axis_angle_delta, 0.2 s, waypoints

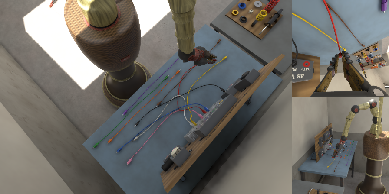R 468 437 106, 20 69 -69, -89 43 17, 12. Base. Camera 679 -134 1046, -25 12 -96, 55 83 -4

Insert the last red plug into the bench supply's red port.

position: 2.0 -0.4 0.4; rotation: -0.12 -0.15 -0.98 10.7; gripper: 0.0
base: 0.0 0.0 0.0
